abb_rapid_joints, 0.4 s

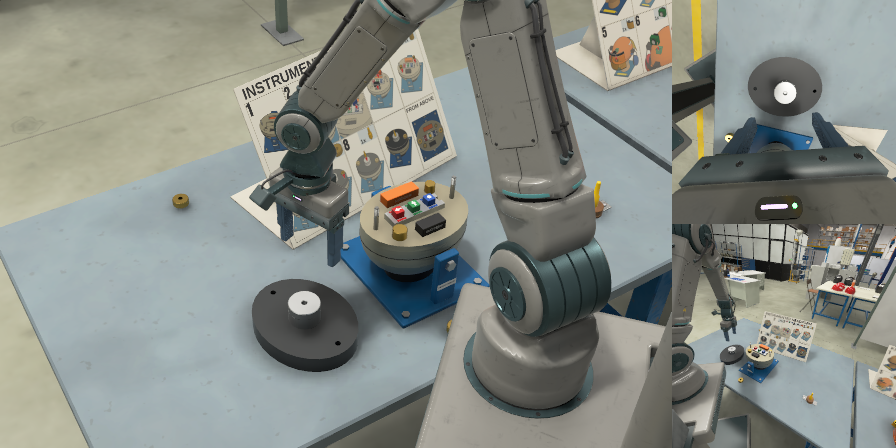R joints 45 22 27 131 -20 31 -72, 403 -135 183, -1 -1 -100, 94 -35 0, 80. Torso joints 597. Base. Camera 82 771 1079, 22 -71 -66, -95 -30 1
MoveAbsJ [45.3,21.9,27.3,130.7,-20.0,31.5,-71.8], vmax, fine, tool0;
g_MoveTo 79.8;
Set_torso [597.2];
Set_base [0.0,0.0,0.0];

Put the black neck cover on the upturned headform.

MoveAbsJ [34.1,32.9,17.0,131.3,-29.8,19.3,-60.1], vmax, fine, tool0;
Set_base [0.1,0.0,0.0];
